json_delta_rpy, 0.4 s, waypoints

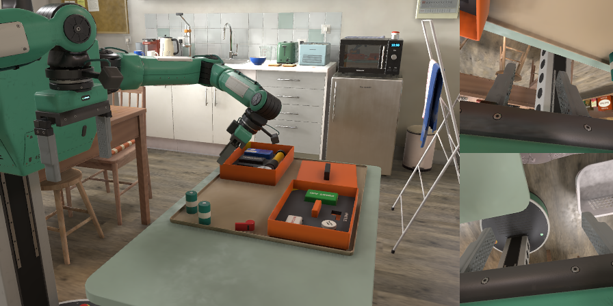R 432 -255 291, 0 0 -100, 0 -100 0, 110. L 426 341 111, -59 -17 -79, 28 -96 0, 51. Base. Camera 895 -741 510, -36 88 -31, 93 38 0

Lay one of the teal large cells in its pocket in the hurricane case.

{"right": {"position": {"x": 0.0, "y": -0.5, "z": -0.4}}, "left": {"position": {"x": -10.0, "y": -160.5, "z": -16.0}, "rotation": {"roll": -6.1, "pitch": 19.4, "yaw": 7.2}}}
